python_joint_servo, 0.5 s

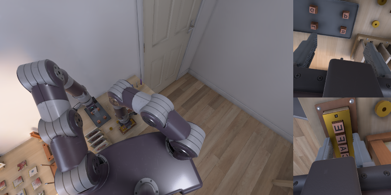R joints -41 58 27 88 -12 6 -62, 334 43 37, 1 -2 -100, 91 42 0, 41. L joints 6 58 -15 117 0 20 -71, 451 232 173, 0 0 -100, -90 -43 0, 94. Torso joints 841. Base. Camera 6 -18 903, 51 -15 -84, -28 -96 0
right.servo_j([-0.715, 1.021, 0.471, 1.544, -0.206, 0.112, -1.080])
right.gripper.move(0.041)
left.servo_j([0.109, 1.019, -0.262, 2.041, 0.001, 0.342, -1.240])
left.gripper.move(0.094)
torso.move(0.841)
base.move(0.000, 0.000, 0.000)

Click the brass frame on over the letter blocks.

right.servo_j([-0.717, 1.010, 0.477, 1.551, -0.214, 0.112, -1.069])
right.gripper.move(0.030)
left.servo_j([0.108, 1.015, -0.263, 2.044, 0.001, 0.345, -1.239])
torso.move(0.840)
